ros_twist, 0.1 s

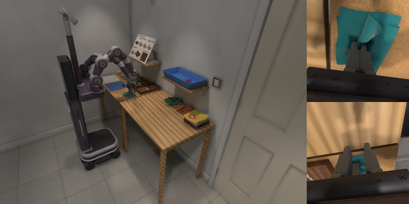R 423 -198 123, 1 10 -99, -100 1 -1, 27. L 459 -51 26, 0 0 -100, 0 100 0, 4. Base. Camera -309 -1673 951, 48 72 -50, 83 -55 2

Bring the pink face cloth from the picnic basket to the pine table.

right_twist: {linear: {x: 0.000, y: 0.000, z: 0.000}, angular: {x: 0.00, y: 0.00, z: 0.00}}
right_gripper: {position: 0.027}
left_twist: {linear: {x: 0.000, y: -0.049, z: -0.010}, angular: {x: 0.00, y: 0.00, z: -0.09}}
left_gripper: {position: 0.024}
cmd_vel: {linear: {x: 0.000, y: 0.000}, angular: {z: 0.00}}
